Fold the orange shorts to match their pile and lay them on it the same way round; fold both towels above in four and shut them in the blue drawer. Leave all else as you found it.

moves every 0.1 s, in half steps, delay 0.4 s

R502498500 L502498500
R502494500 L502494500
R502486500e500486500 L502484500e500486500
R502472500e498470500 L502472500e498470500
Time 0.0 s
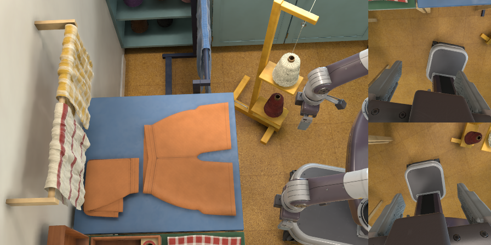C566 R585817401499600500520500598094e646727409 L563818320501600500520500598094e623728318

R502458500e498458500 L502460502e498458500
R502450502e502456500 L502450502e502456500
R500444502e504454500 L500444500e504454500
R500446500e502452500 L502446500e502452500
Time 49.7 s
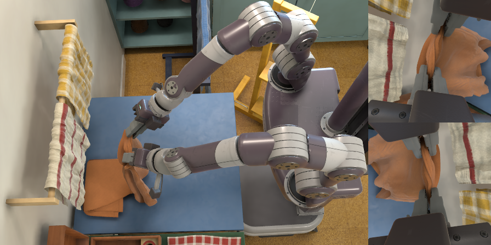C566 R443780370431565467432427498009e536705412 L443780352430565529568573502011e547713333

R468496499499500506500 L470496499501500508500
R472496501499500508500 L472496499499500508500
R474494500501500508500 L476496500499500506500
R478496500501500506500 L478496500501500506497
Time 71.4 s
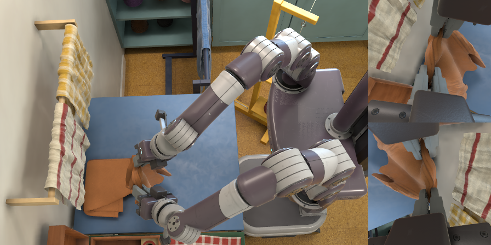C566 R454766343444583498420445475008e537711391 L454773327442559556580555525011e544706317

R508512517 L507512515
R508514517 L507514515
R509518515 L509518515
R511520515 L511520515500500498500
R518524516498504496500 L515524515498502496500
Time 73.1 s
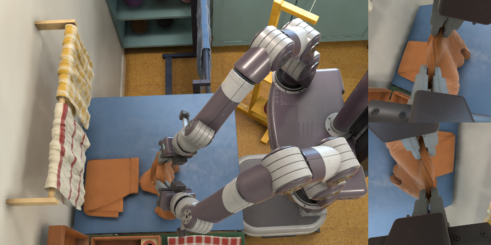C566 R469788353450587499414450486008e543707396 L469794336453567557586549514011e544709319

R542538518494506497500 L540532517492504497500
R540536518493504495500 L538532517494502497500
R538534519493502495500 L538530517493502495500
R536530517493502495500 L536530517493502495500
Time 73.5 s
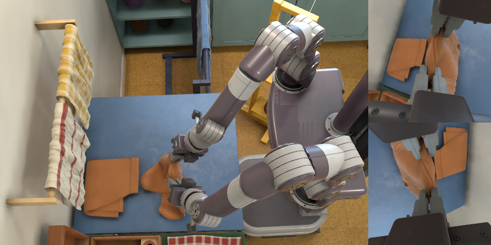C566 R478797357453588495412453491008e546706398 L477802340457571555588547508011e546710321

R533528515 L533528515496502496500
R523518510498500498500 L523516508
hold
R502500502500500498500 L502498502500500498500
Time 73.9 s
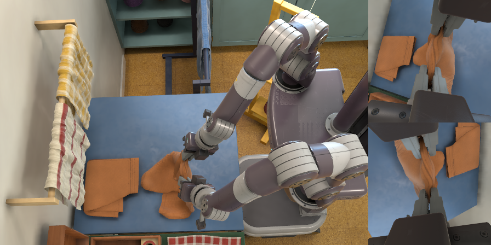C566 R486805360455589492411455496008e548707400 L485809343460575552589545504011e549712323

hold
hold
hold
hold
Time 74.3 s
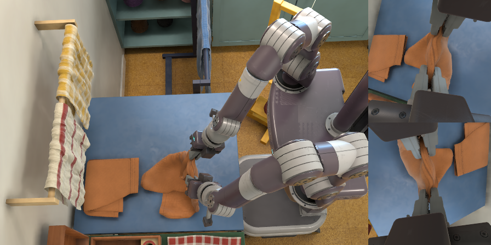C566 R491810362457590491410456497008e549708401 L489813345462577551590543503011e552714325

hold
R500498502 L500498502
R498498502 L498498502 B498501500
R494498503 L496498502 B497501500
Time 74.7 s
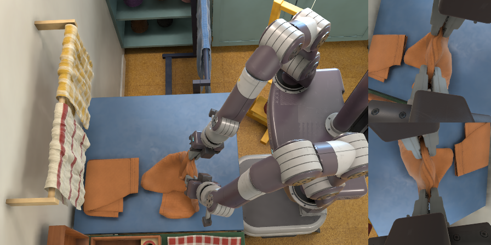C566 R490810362458590491410457497008e549708401 L489813345462577551590543502011e552714325

R494496503 L494498503 B495501500
R492496503 L490498503 B494502499
R488498505 L488498505 B493502499
R484498505 L486498505 B492502499
R482498506 L482498506 B491503500
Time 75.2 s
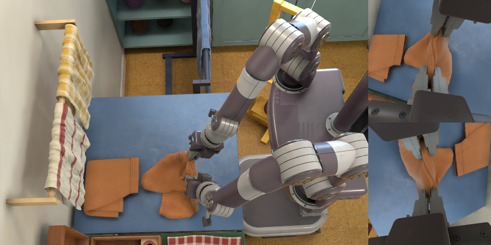C566 R490810362458590491410457497008e549708400 L489813345462577551590543502011e552714325

R480498506 L480498506500498502500 B490504500
R480498504 L480498504 B489504499
R478498506 L478498504 B488504499
R477498508 L474496506 B487504499
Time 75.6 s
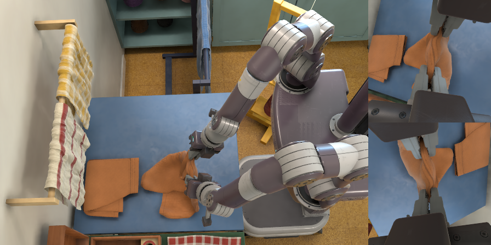C566 R490810362458590491410457497008e550708400 L489813345463577551591542502011e553715324

R475498508 L475498508 B486504499
R472498507 L472498507 B485504499
R472496507 L472498507 B485504499
R471498509 L472498507 B484505499
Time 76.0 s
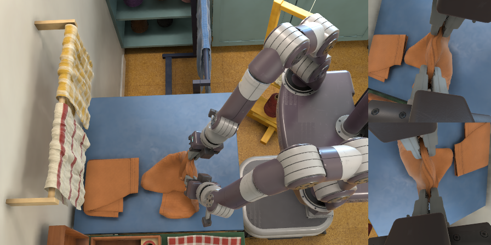C566 R490810362458590491410457497008e552709398 L489813345462577551590543503011e554716323

R469498509 L471498509 B484505499
R468496507498498502500 L468498507 B484505499
R471498509 L468496507 B484505499
R469498509500500500500 L469496509500498500500 B484505499
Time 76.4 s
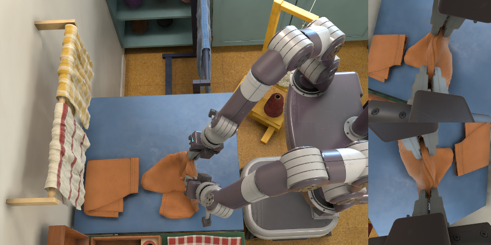C566 R490809362458590491410457498008e555709397 L489813345462577551590543502011e556718322

R471498509 L471498509 B484505499
R470498507 L470498507 B484505499
R471498509 L470498507 B484505498
R471496509 L472498507 B485505498
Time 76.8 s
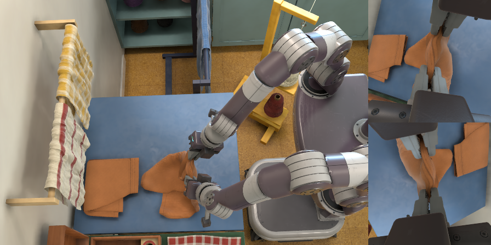C566 R490810362457590490410457497008e558711395 L489813345462577552590543502011e558720321

R475498508 L473496508498498502500 B486505499
R474498506 L475498508 B486504500
R474498506 L476498506 B486504499
R476496506500498502500 L478496506 B487504499
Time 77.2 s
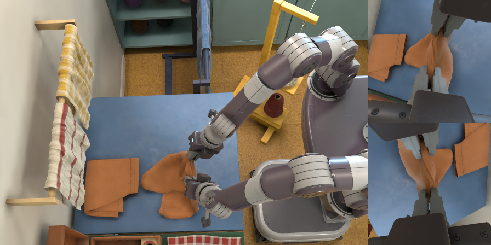C566 R490810362458590491410457498008e560713393 L489813345463577551591542502011e561722319

R480498506 L478496506 B489504499
R482498506 L480498506 B490503499
R482498506 L482500506 B491503499
R484498505 L486498505 B492502500
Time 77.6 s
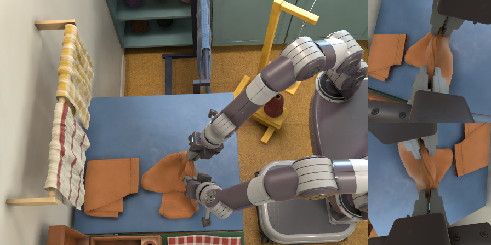C566 R490810362458590491410457498008e563715392 L489813345462577551590543502011e563724319

R488498505 L488498503 B493502500
R492498505 L492498503 B494502500
R492498503 L494496503 B495502499
L496498502 B497501499
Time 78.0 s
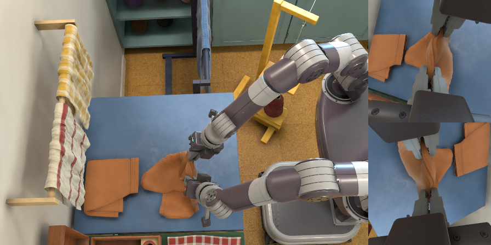C566 R490810362457590491410457497008e565716391 L489813345462577551590543502011e564726318

R498498502 L498498502 B498500500
hold
hold
L502498502
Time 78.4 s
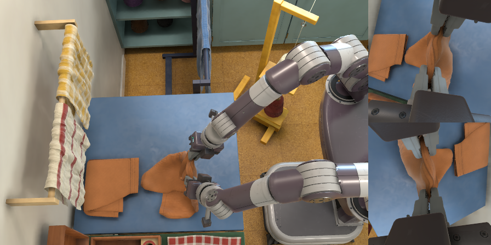C566 R490810362457590491410457497008e566718391 L489813345462577551590543502011e566726317

hold
hold
hold
hold
